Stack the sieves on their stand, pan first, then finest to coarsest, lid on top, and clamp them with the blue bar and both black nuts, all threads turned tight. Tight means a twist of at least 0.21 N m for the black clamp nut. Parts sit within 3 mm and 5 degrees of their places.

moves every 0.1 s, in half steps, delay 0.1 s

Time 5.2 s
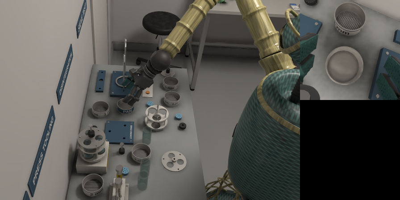C543 R492741520440580495491500600105e600626588

R499556498498508501500
R500554500
R502546499500502500500
R500538500
R500522500
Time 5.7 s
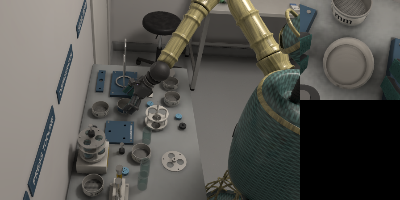C543 R491754520439580497495500600112e594636591

hold
hold
hold
hold
R500500500500500500460
R500500500500500500460
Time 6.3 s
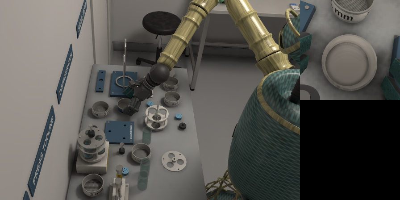C543 R491756520439580497495500600112e592638592

R499500498500500500460
R499500498500500500460
R500500500500500500460
R500500500500500500490
R500488500500500500490
